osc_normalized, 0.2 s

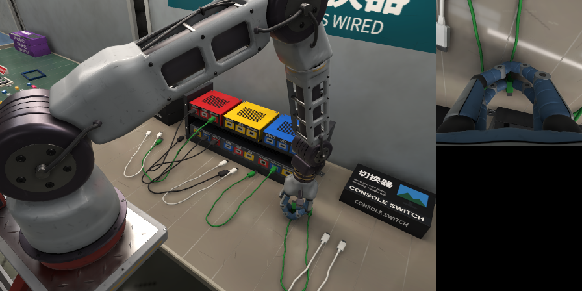R 669 -262 814, 0 0 -100, -34 94 0, 0, tips 19 -1 146, 18 7 146, -18 12 145, -18 -11 145. Base. Camera 66 -386 1481, 66 46 -59, 58 -81 2

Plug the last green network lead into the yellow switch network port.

[0.007, 0.011, 0.123, 0.000, 0.000, 0.000, 1.00, 0.000, 0.000, 0.000, 0.000, 0.000, 0.000, 0.000, 0.000, 0.000, 0.000, 0.000, 0.000, 0.000, 0.000, 0.000]
